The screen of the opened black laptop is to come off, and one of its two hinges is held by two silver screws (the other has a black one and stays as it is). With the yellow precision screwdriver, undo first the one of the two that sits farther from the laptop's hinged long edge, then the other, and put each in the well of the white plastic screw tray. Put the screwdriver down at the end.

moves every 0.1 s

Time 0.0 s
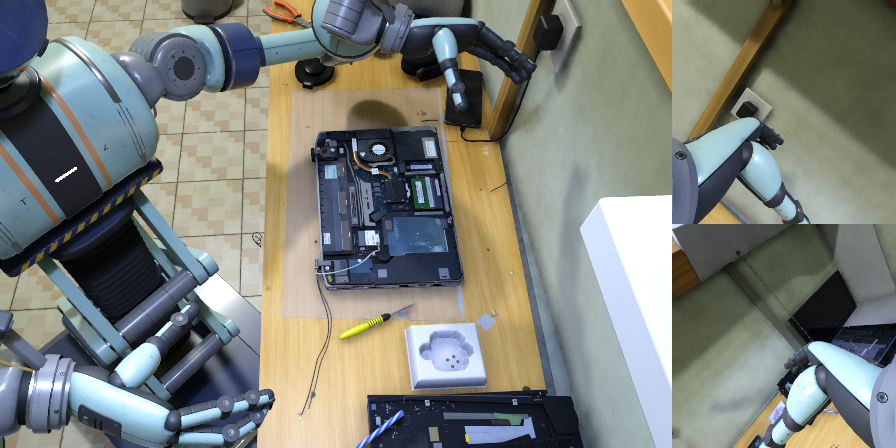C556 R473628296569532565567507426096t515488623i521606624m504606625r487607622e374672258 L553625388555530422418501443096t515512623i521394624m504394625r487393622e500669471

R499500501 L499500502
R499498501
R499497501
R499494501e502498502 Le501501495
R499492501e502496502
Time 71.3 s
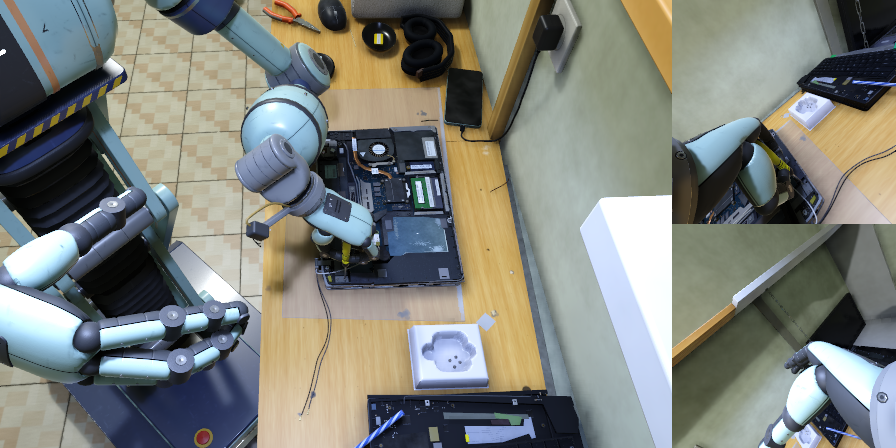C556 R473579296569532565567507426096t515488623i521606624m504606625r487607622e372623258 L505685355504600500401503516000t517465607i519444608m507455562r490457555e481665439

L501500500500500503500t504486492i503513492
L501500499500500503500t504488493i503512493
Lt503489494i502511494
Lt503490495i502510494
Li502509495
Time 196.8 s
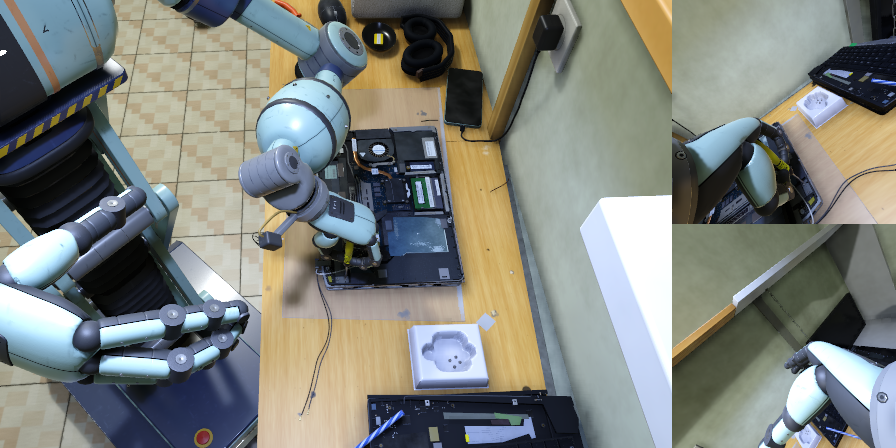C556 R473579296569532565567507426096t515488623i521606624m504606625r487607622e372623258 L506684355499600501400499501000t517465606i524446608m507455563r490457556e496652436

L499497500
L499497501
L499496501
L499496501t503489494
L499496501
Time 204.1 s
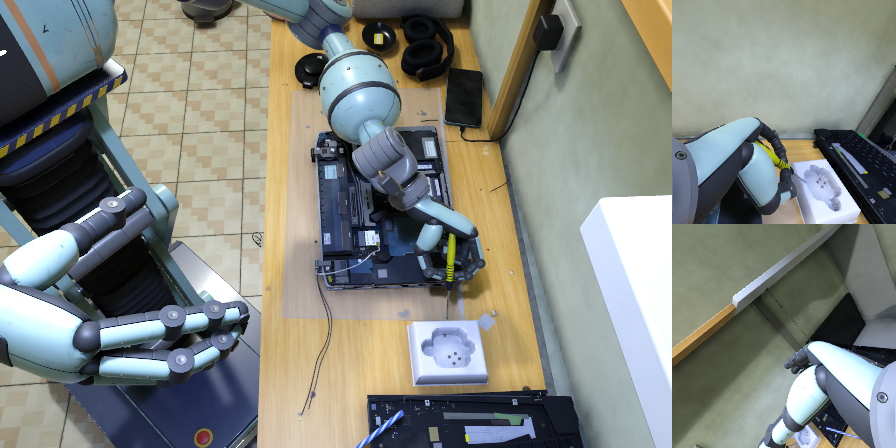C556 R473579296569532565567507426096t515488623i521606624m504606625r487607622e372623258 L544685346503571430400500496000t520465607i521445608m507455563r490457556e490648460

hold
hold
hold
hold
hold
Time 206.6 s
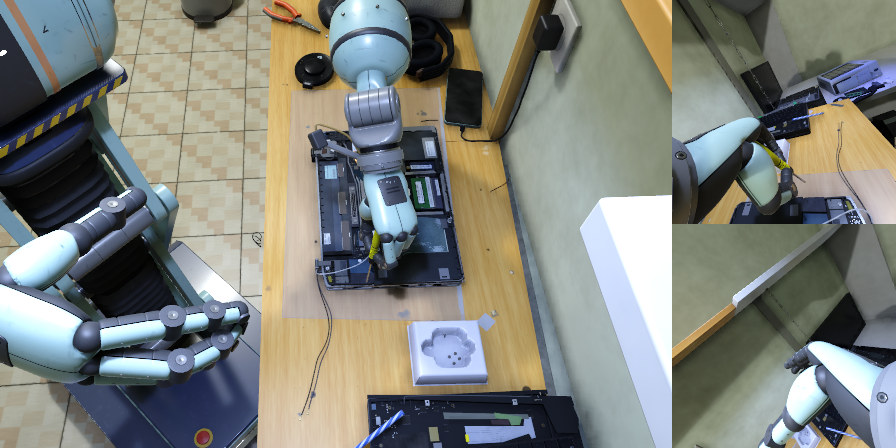C556 R473579296569532565567507426096t515488623i521606624m504606625r487607622e372623258 L514679352493598480465516592001t521466607i519445608m507455563r490457556e503618467

L473505502509522490500
L475506502509520491500
L481507503507515493500
L487506502504510496500
L492505502502505498500
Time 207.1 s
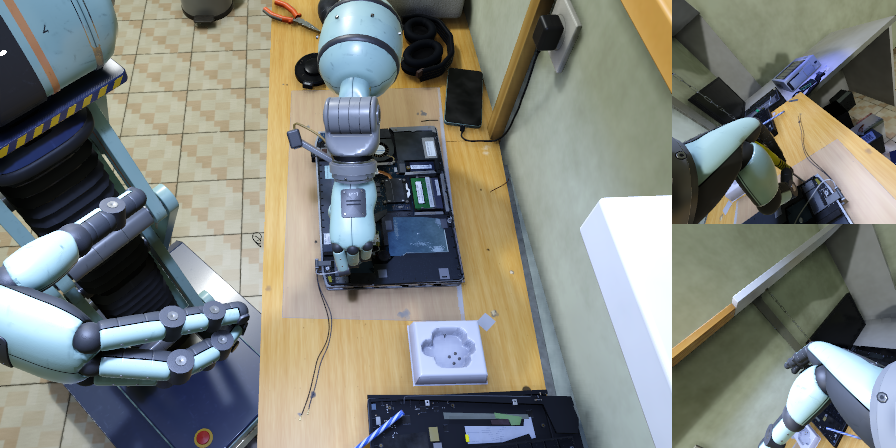C556 R473579296569532565567507426096t515488623i521606624m504606625r487607622e372623258 L504682353503600494499506600001t521466607i519445608m507455563r490457556e504620463

L497504501501502499500t500489494
L499503501
hold
hold
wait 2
L497500502
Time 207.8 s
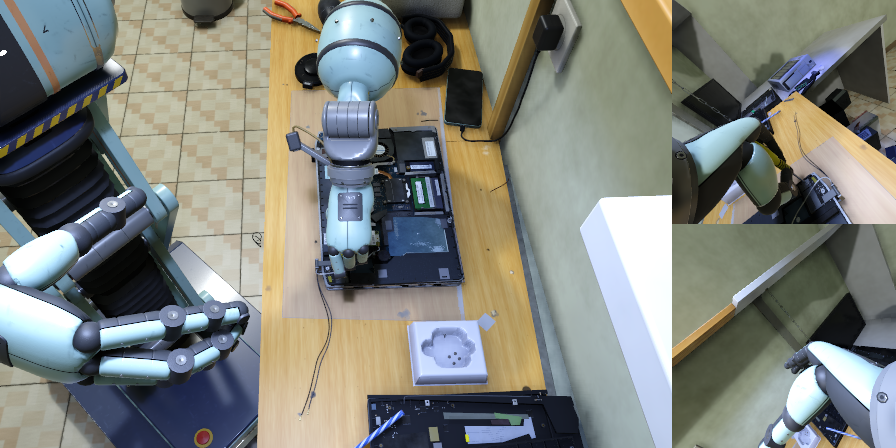C556 R473579296569532565567507426096t515488623i521606624m504606625r487607622e372623258 L503684353504600495500505600001t521466607i519445608m507455563r490457556e505620462

L495501503
hold
L498501502t499489494
L499501501
hold
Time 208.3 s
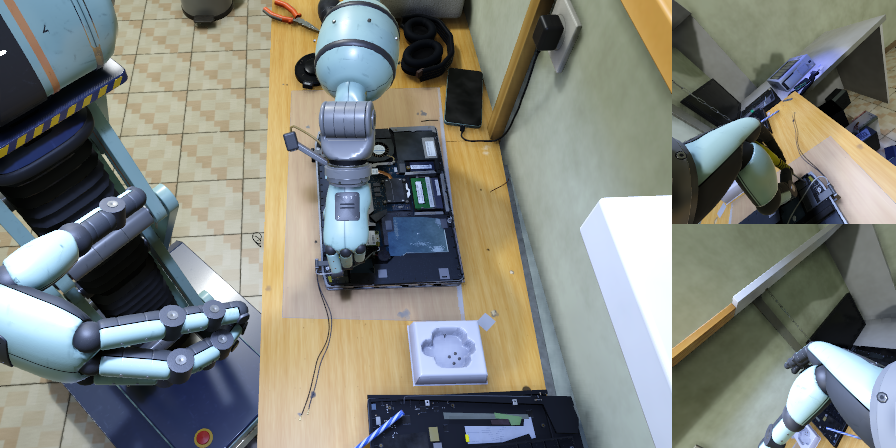C556 R473579296569532565567507426096t515488623i521606624m504606625r487607622e372623258 L502684354504600495500505600001t520466607i519445608m507455563r490457556e504620463

hold
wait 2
L499500501
hold
L499501500
hold
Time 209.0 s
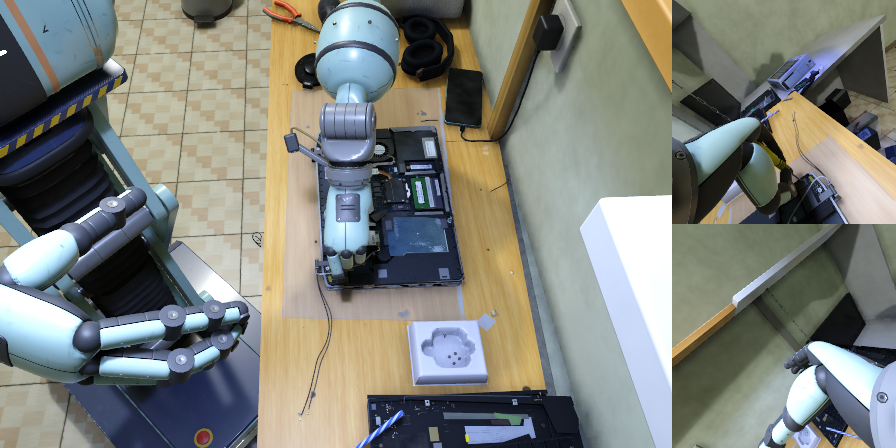C556 R473579296569532565567507426096t515488623i521606624m504606625r487607622e372623258 L503685354504600495500505600001t520466607i519445608m507455563r490457556e504621463

hold
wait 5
L499499501t498489494i502511493
L498499501
hold
hold
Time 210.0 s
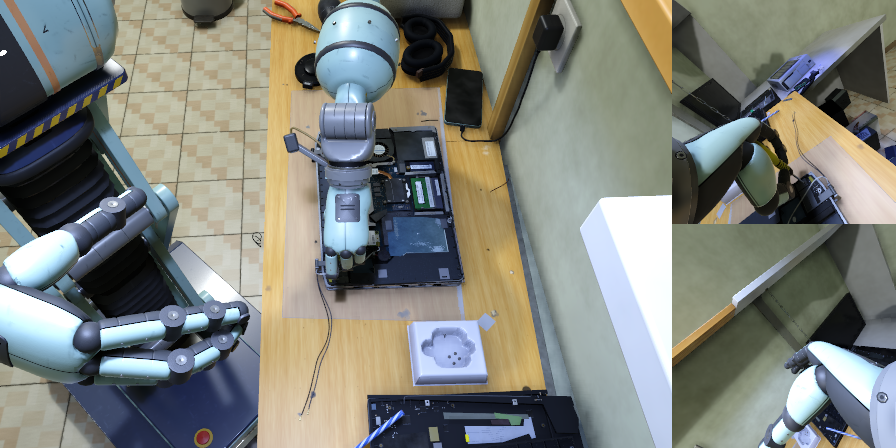C556 R473579296569532565567507426096t515488623i521606624m504606625r487607622e372623258 L502685354504600495500505600000t517465607i522445608m507455563r490457556e504621462

hold
L498500501
Lt502489495
L499500501
hold
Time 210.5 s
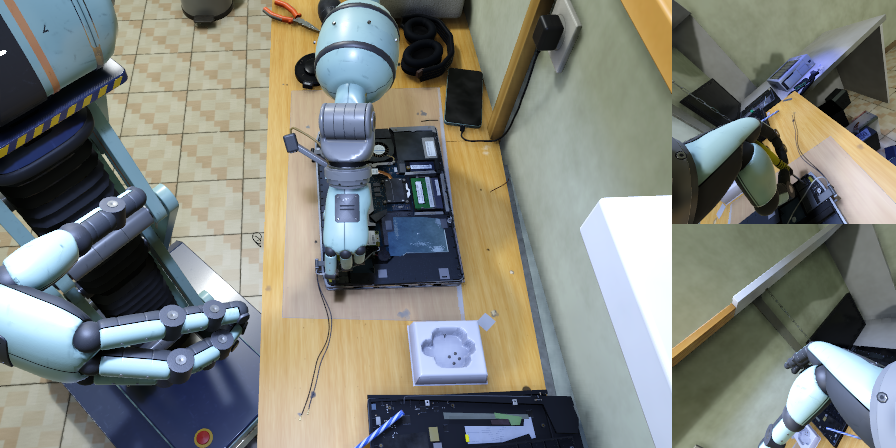C556 R473579296569532565567507426096t515488623i521606624m504606625r487607622e372623258 L502685354504600495500505600000t517465607i522445608m507455563r490457556e504621462

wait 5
L499501501
Lt503489494i499511492
hold
hold
L499500501t502489495i502510494
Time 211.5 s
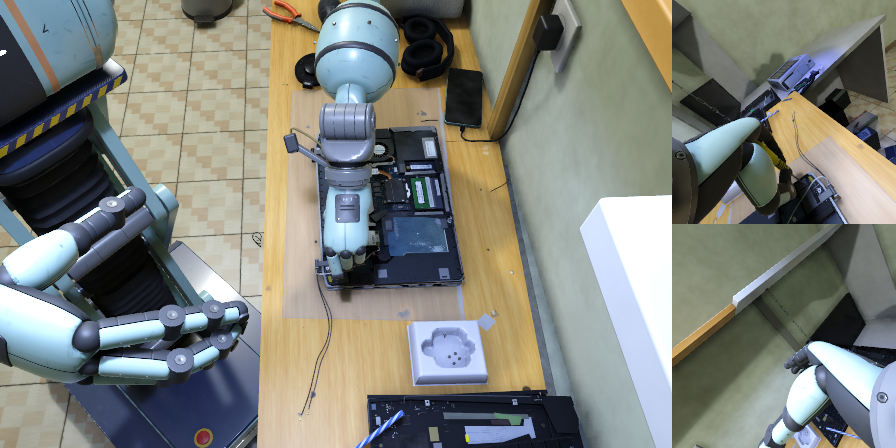C556 R473579296569532565567507426096t515488623i521606624m504606625r487607622e372623258 L502685354504600495500505600001t519466607i519445608m507455563r490457556e504621462

L498499501
hold
L497499501
hold
hold
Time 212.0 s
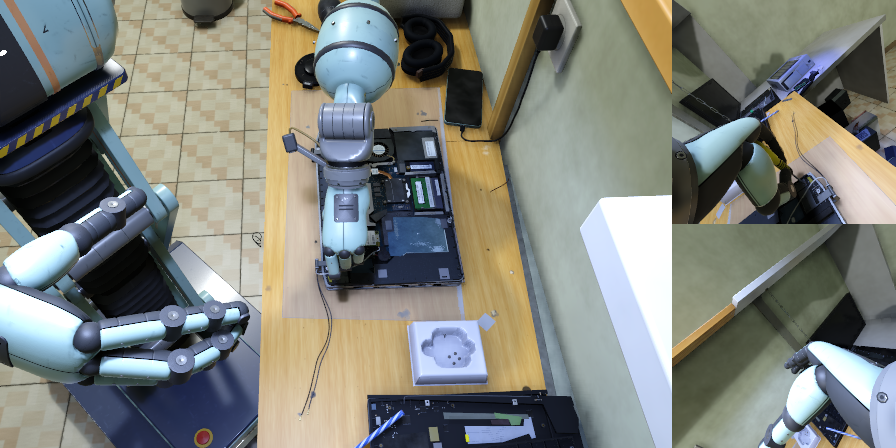C556 R473579296569532565567507426096t515488623i521606624m504606625r487607622e372623258 L502685354504600495500505600001t519466607i520445608m507455563r490457556e504621463

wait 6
L499500500
hold
L499501501
hold
hold
hold
hold
hold
L498501501500496500500
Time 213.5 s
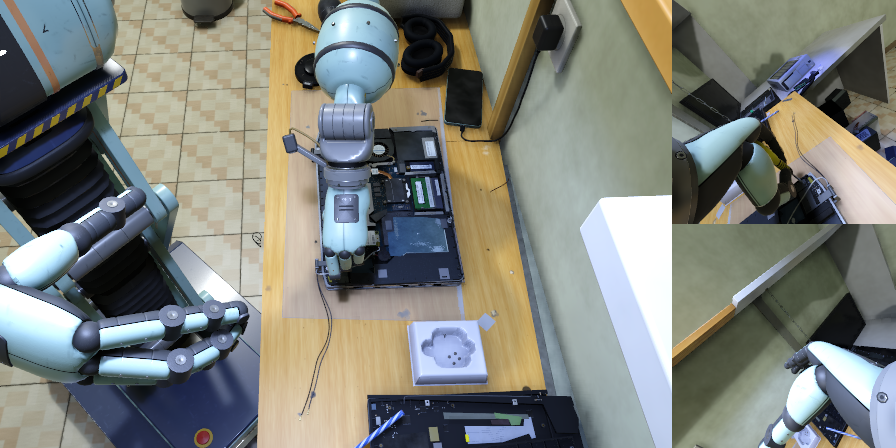C556 R473579296569532565567507426096t515488623i521606624m504606625r487607622e372623258 L502685353504600495500505600001t519466607i520445608m507455563r490457556e504621462

L499501502500490500500
L499501502500486500500
L498501502500484500500
L498501501500487500500
hold
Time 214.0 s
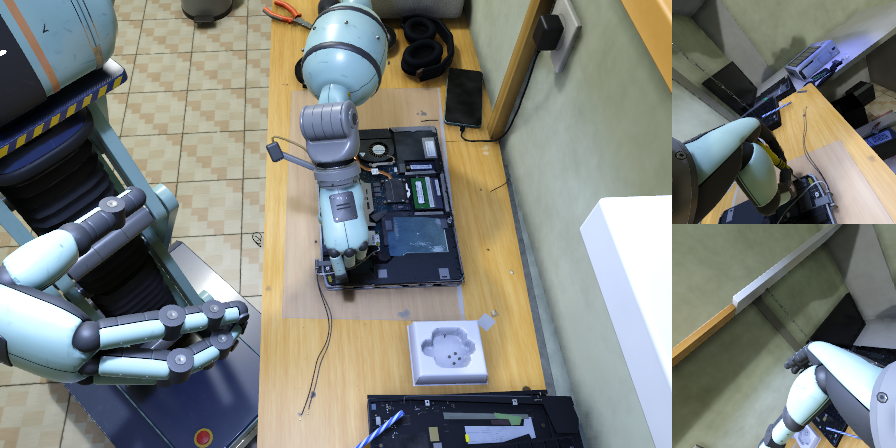C556 R473579296569532565567507426096t515488623i521606624m504606625r487607622e372623258 L502685354505600496478505597001t519466607i520445608m507455563r490457556e503624462

L499501501500498500500
hold
hold
hold
L499502502500497500500
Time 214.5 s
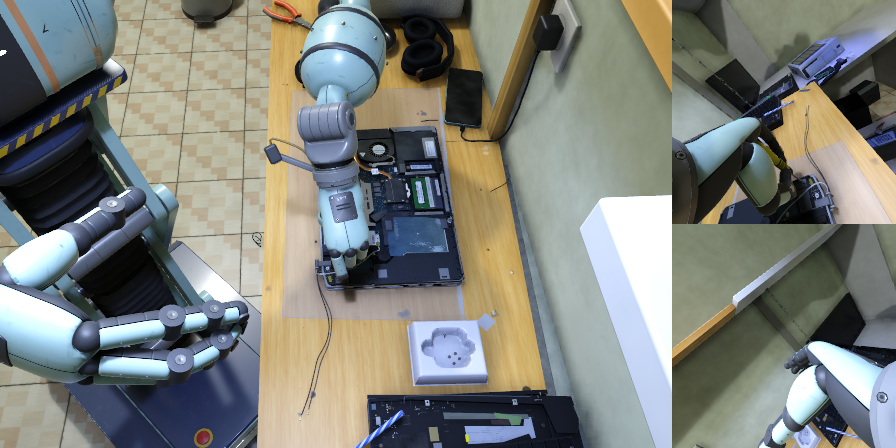C556 R473579296569532565567507426096t515488623i521606624m504606625r487607622e372623258 L502685354505600496475505597001t519466607i520445608m507455563r490457556e503624462

L499501502500490500500
L498501502500485500500
L498501501500484500500
L499501501501488500500
L498501501500494499500
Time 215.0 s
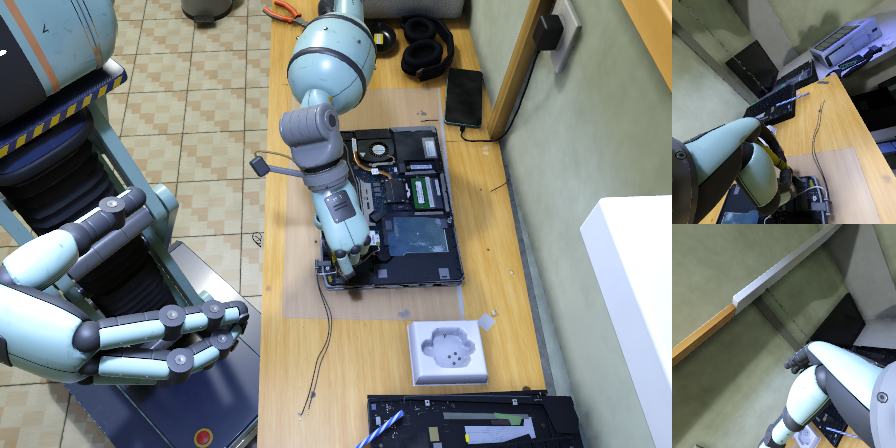C556 R473579296569532565567507426096t515488623i521606624m504606625r487607622e372623258 L502685354505600498454505589001t519466607i520445608m507455563r490457556e502629460

hold
L499501502500500500500
hold
L499501501
Lt500489495i501511493
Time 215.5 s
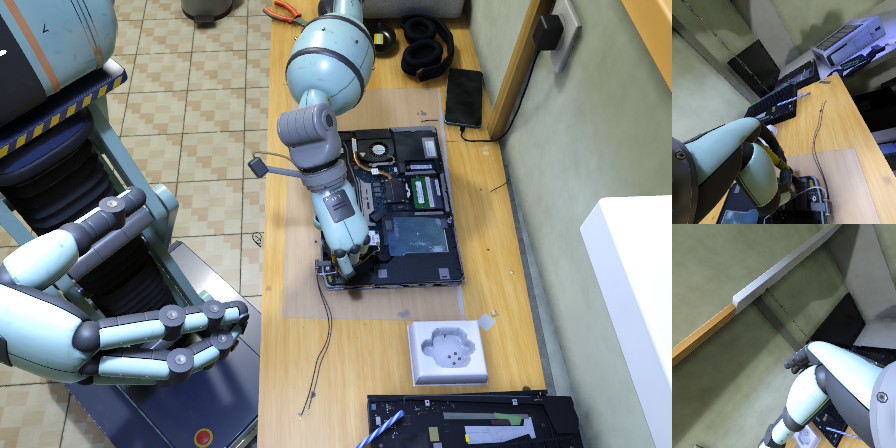C556 R473579296569532565567507426096t515488623i521606624m504606625r487607622e372623258 L502685354506600497454505588001t519466607i520445608m507455563r490457556e502629460

hold
hold
L499501501500496500500
L499501501500490500500
L498501501500486500500
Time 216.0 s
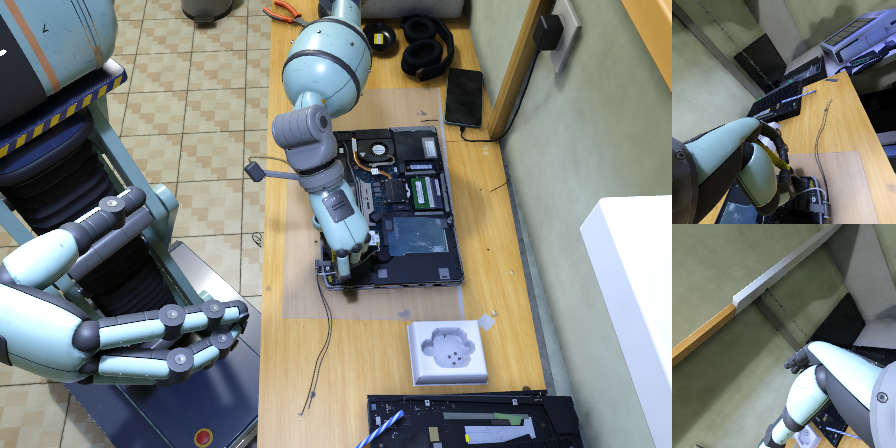C556 R473579296569532565567507426096t515488623i521606624m504606625r487607622e372623258 L502685354506600498445505583000t518466607i523445608m507455563r490457556e502631459

L498501501500484500500
L499501501501487500500
hold
L499501501
Lt503489494i498511492
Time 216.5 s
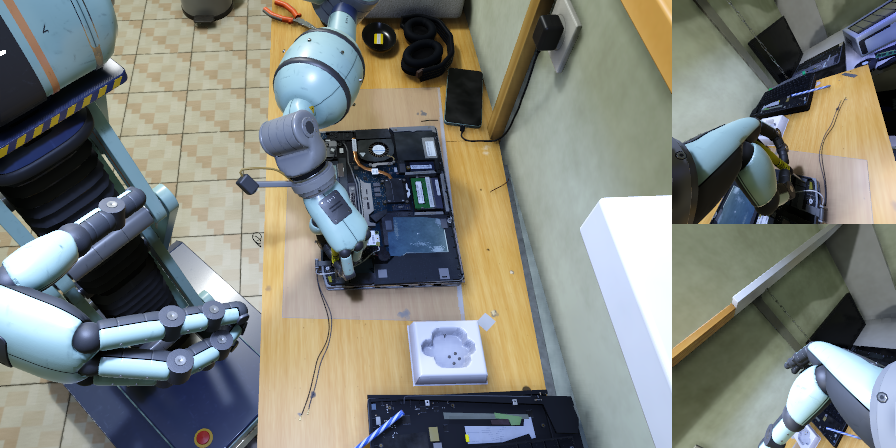C556 R473579296569532565567507426096t515488623i521606624m504606625r487607622e372623258 L502685354506600499433504575000t518465607i523445608m507455563r490457556e501635456

hold
hold
Lt502489495i502510494
L500501501500505500500
L500501501500509500500
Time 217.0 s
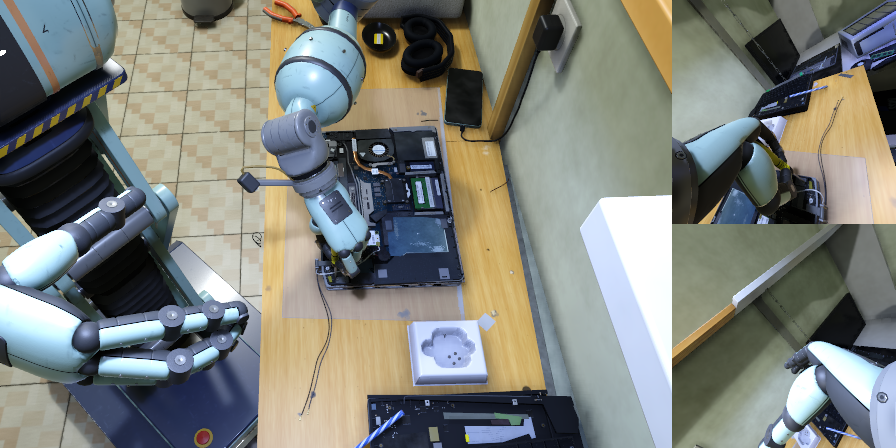C556 R473579296569532565567507426096t515488623i521606624m504606625r487607622e372623258 L502685354506600499437504578001t520466607i520445608m507455563r490457556e501634456

L501500501500511500500
L500500501500511500500
L499500502499507500500
L499501502
hold
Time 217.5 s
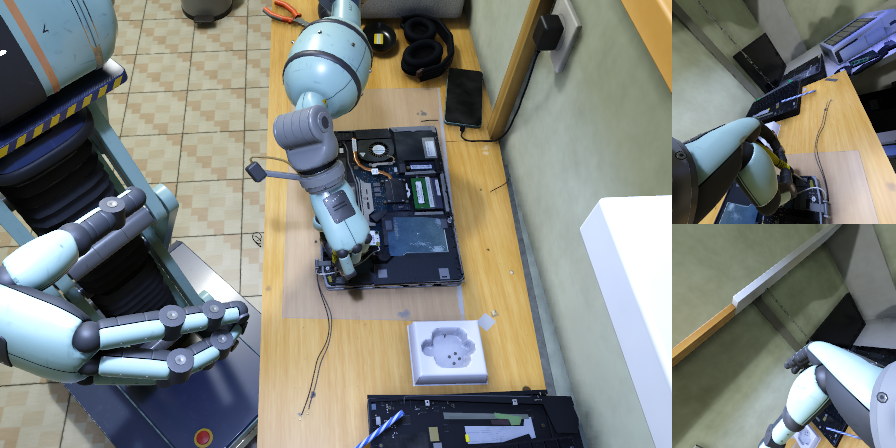C556 R473579296569532565567507426096t515488623i521606624m504606625r487607622e372623258 L502685354505600498447505585001t520466607i521445608m507455563r490457556e502631460

hold
hold
L499497501t501485492i501514490
L499496501t501484492
L500497501i502515490
L500498502
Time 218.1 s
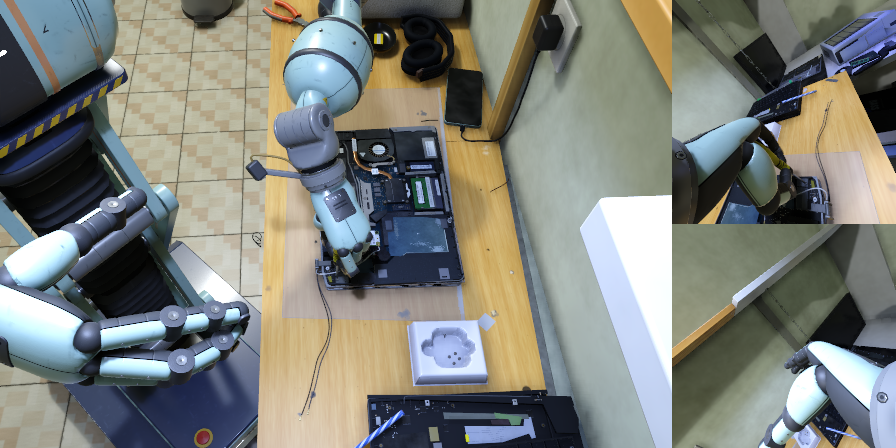C556 R473579296569532565567507426096t515488623i521606624m504606625r487607622e372623258 L503684354505600498447505585001t519465607i519445608m507455563r490457556e502630460

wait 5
L498500501
hold
L498500501
L498500501
hold
hold
L499500501
hold
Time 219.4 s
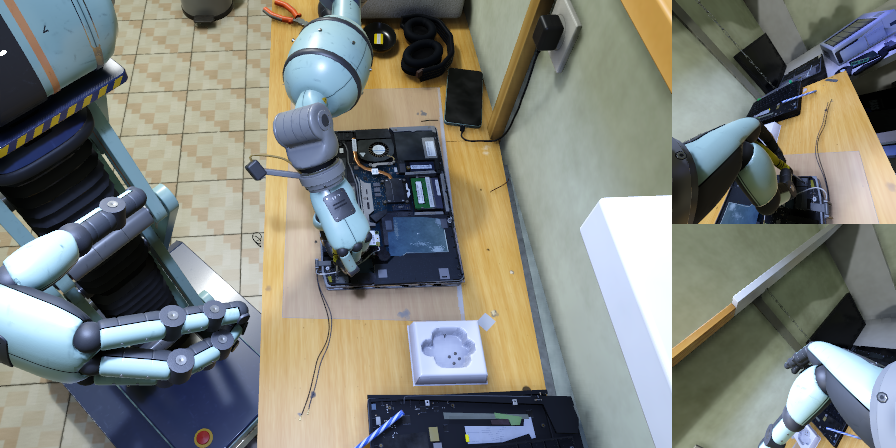C556 R473579296569532565567507426096t515488623i521606624m504606625r487607622e372623258 L502684354505600498447505585000t519465607i519445608m507455563r490457556e502630460

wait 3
L498499501
hold
L498500501
hold
L499501501
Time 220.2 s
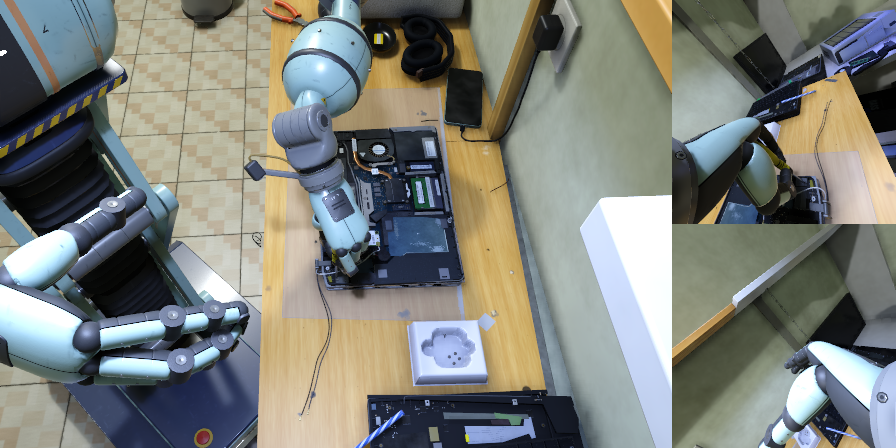C556 R473579296569532565567507426096t515488623i521606624m504606625r487607622e372623258 L502685354505600498447505585000t519465607i519445608m507455563r490457556e502631460

Lt500484491
hold
L499500501
hold
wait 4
L500500500
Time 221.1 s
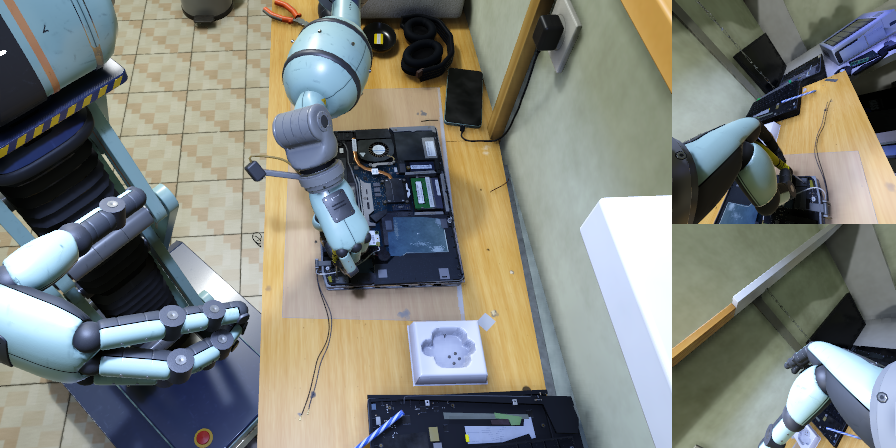C556 R473579296569532565567507426096t515488623i521606624m504606625r487607622e372623258 L502685354505600498447505585001t519465607i519445608m507455563r490457556e502631460

hold
hold
hold
hold
L499501501
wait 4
L498500501500497499500
L498501502500491499500
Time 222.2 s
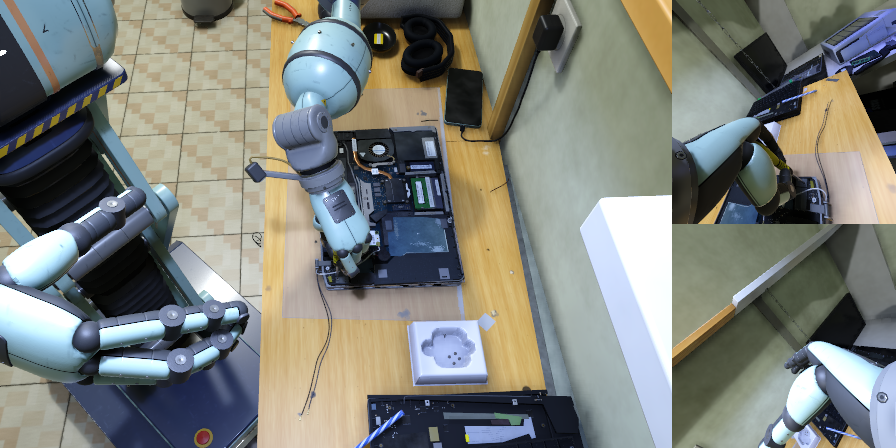C556 R473579296569532565567507426096t515488623i521606624m504606625r487607622e372623258 L502685354506600498446505584001t519465607i519445608m507455563r490457556e502631459

L499501502500487500500
L499501502500487500500
L499500501500490500500
L499501501501495500500
hold
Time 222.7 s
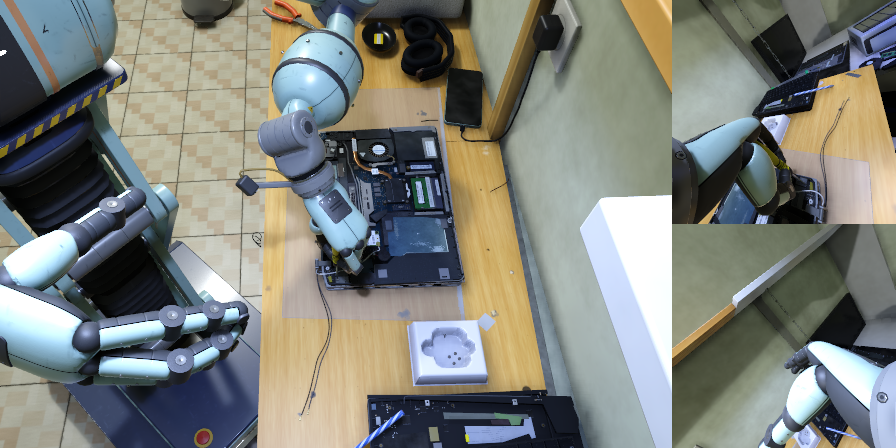C556 R473579296569532565567507426096t515488623i521606624m504606625r487607622e372623258 L502685354506600499431505572001t518465607i519445608m507455563r490457556e501636455

hold
hold
hold
L499501501500497500500
L499501501500493500500
L499501501500491500500
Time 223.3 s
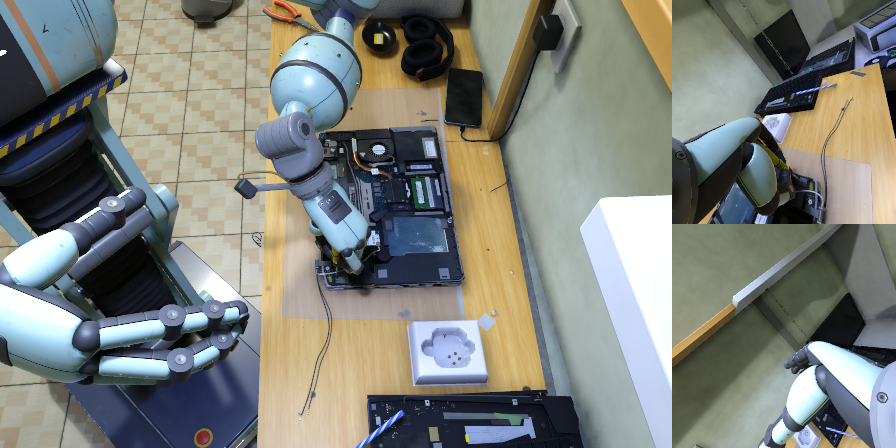C556 R473579296569532565567507426096t515488623i521606624m504606625r487607622e372623258 L502685354506600500427505569001t518465607i519445608m507455563r490457556e501637454

L499500501500490500500
L499500501500492499500
L499501501500496499500
hold
hold
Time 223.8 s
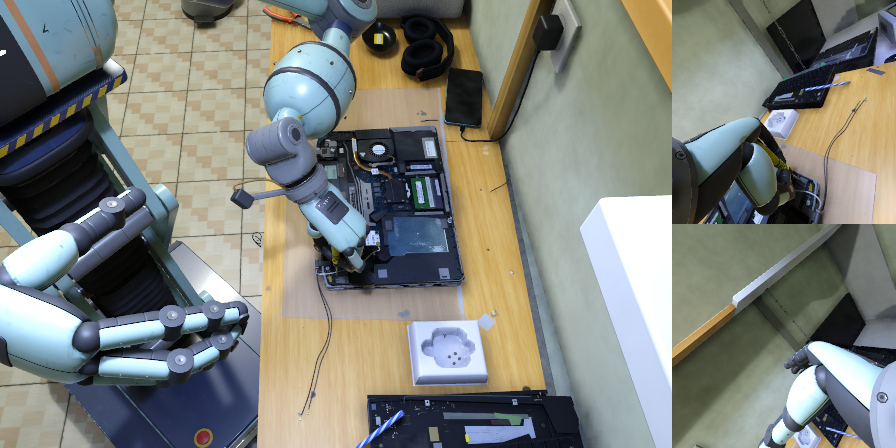C556 R473579296569532565567507426096t515488623i521606624m504606625r487607622e372623258 L502685354506600500420505560001t518465607i519445608m507455563r490457556e500641451

L499500501
hold
hold
L500500501500499500500
L499500501500495500500
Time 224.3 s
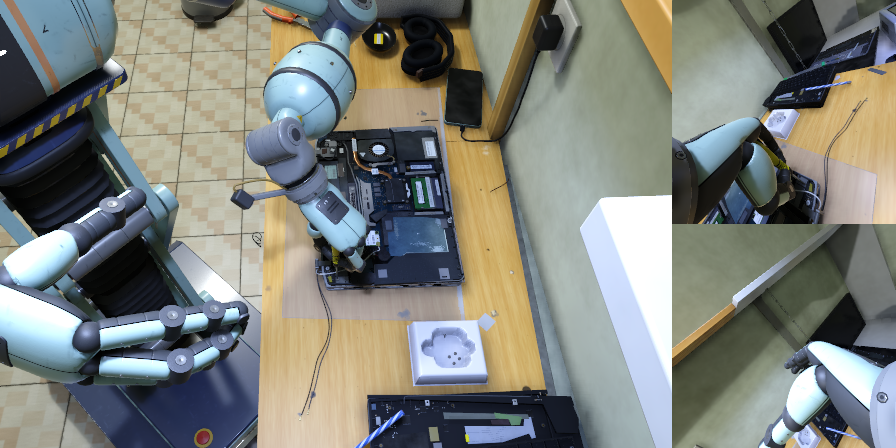C556 R473579296569532565567507426096t515488623i521606624m504606625r487607622e372623258 L502685354506600500419505559001t518465607i519445608m507455563r490457556e500641451

L499500501500490500500
L499500500500488500500
L499500500500489500500
L499501501500493500500
hold
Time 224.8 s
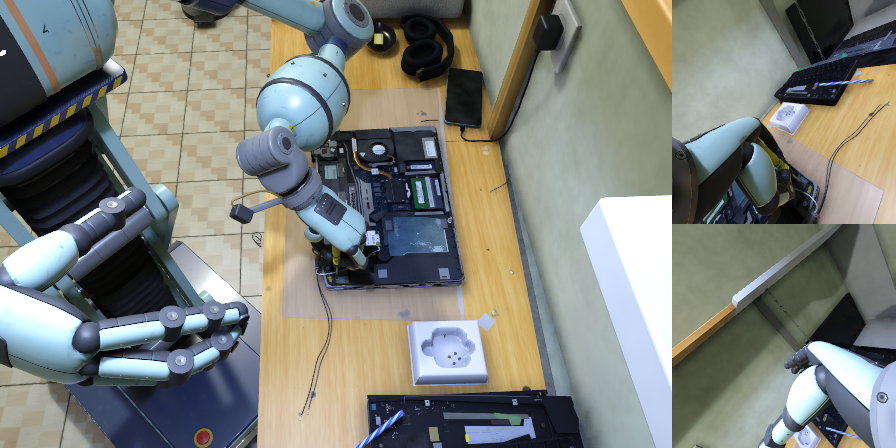C556 R473579296569532565567507426096t515488623i521606624m504606625r487607622e372623258 L502685354506600501410504544001t518465607i519445608m507455563r490457556e499645446

L499500501
hold
hold
L499500501500499499500
L499500501500495499500
L499500501500491500500
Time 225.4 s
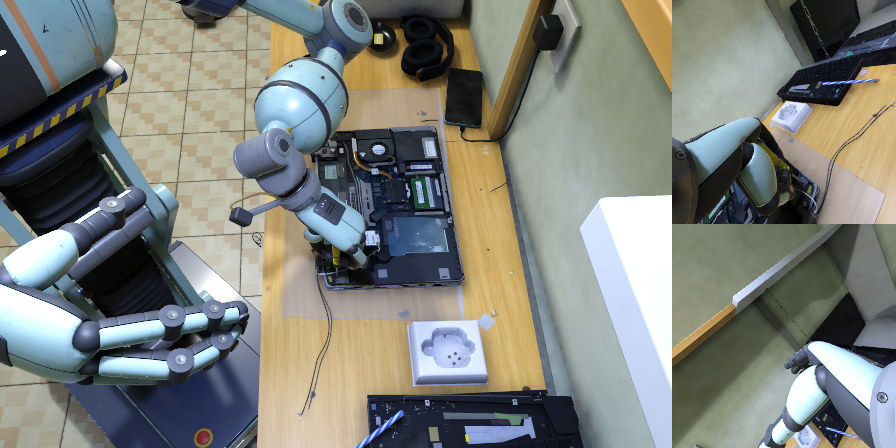C556 R473579296569532565567507426096t515488623i521606624m504606625r487607622e372623258 L502685354506600502408505539001t518465607i519445608m507455563r490457556e498646445

L500500501500489500500
L500500500500490500500
L499500500500494500500
hold
hold
L499501501
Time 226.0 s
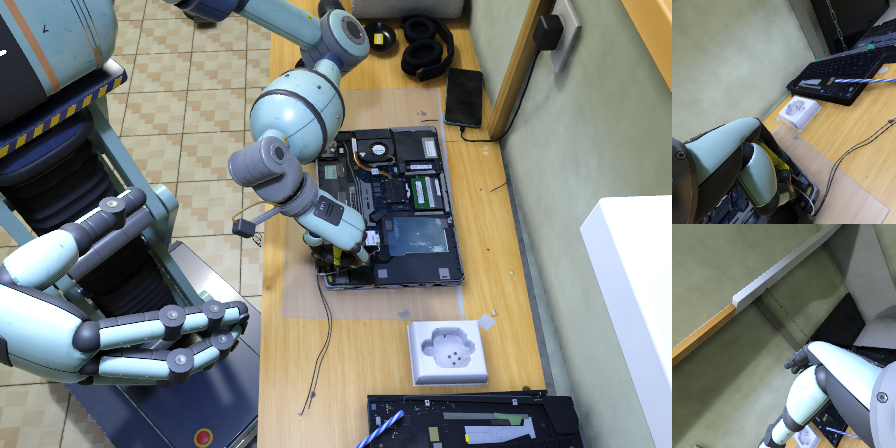C556 R473579296569532565567507426096t515488623i521606624m504606625r487607622e372623258 L502685354505600502404505528001t518465607i519445608m507455563r490457556e497649441

hold
Lt500484492i504516489
hold
hold
L499500501500496500500
L499500501500491500500
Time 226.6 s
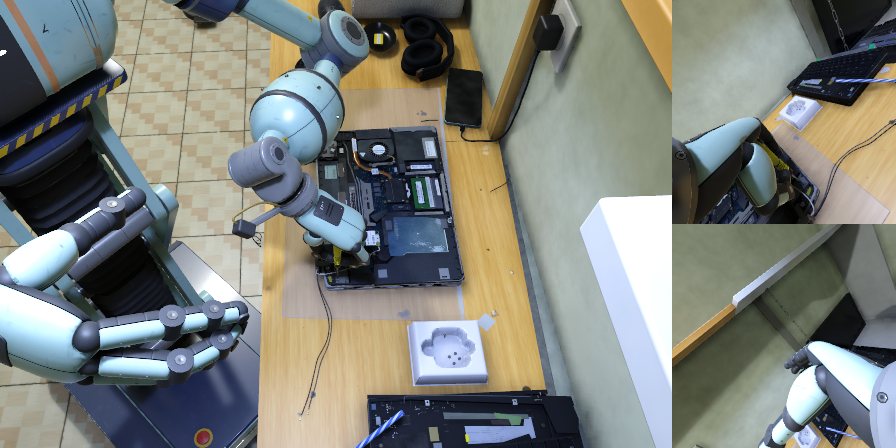C556 R473579296569532565567507426096t515488623i521606624m504606625r487607622e372623258 L502685354505600502403505526000t517465607i519445608m507455563r490457556e497650440

L499501501500488500500
L499501501500487500500
L499500501501489500500
hold
L499501501
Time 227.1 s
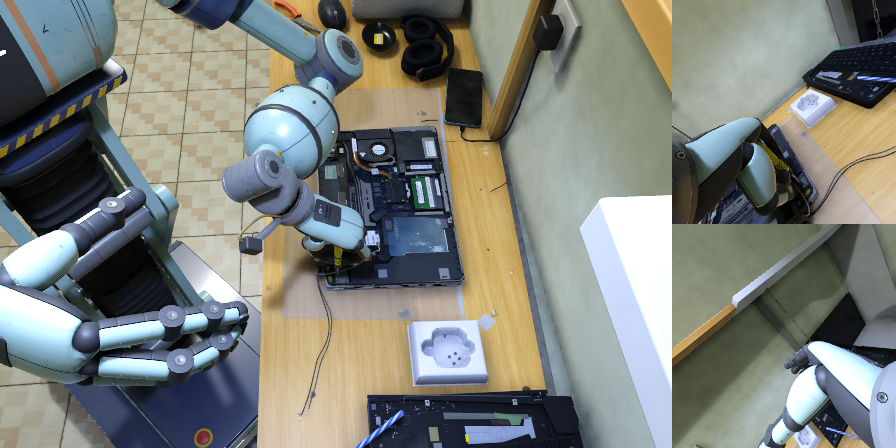C556 R473579296569532565567507426096t515488623i521606624m504606625r487607622e372623258 L502685354505600504400504507000t517465607i519445608m507455563r490457556e495654434

Lt501486492i503515489
Lt502484491
hold
hold
L499500501500501500500
L499500501500507500500
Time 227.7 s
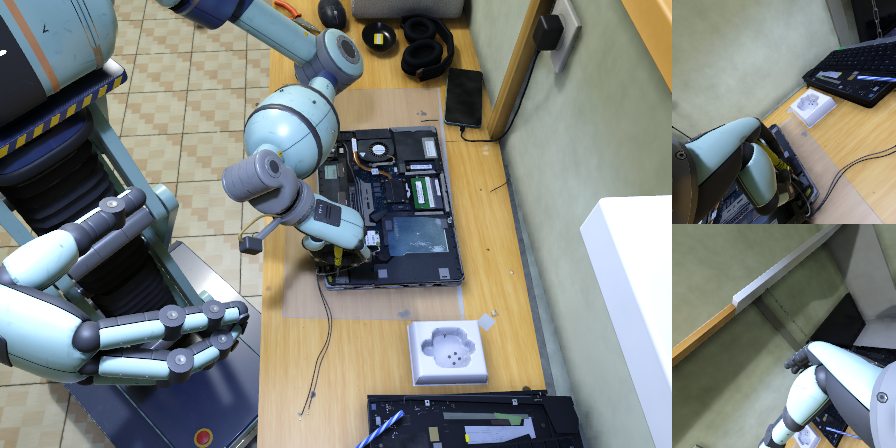C556 R473579296569532565567507426096t515488623i521606624m504606625r487607622e372623258 L502685354505600504400504508000t517465607i520445608m507455563r490457556e495654434

L499501500500513500500
L498501501500515500500
L498500501499515500500
L499500501499510500500
L499501501
